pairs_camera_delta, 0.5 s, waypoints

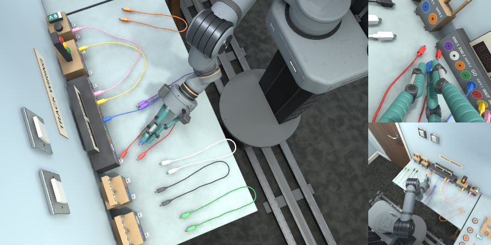R -123 49 1070, -65 70 30, -34 8 -94, 14. Base. Camera 1078, 0 -26 -96

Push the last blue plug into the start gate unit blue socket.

position x=+7 y=+30 z=-100 rotation rx=-0.1 ry=+1.9 rz=+8.0 grip=-14 | base forward=+0 left=+0 turn_left=+0.0
